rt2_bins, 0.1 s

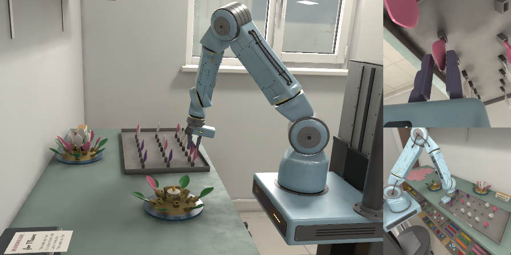R 372 -299 61, 15 -4 -99, 97 -17 16, 19. Base. Camera 581 1034 508, -15 -95 -27, -99 14 4

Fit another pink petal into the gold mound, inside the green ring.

0 128 128 128 128 128 128 255 128 128 128
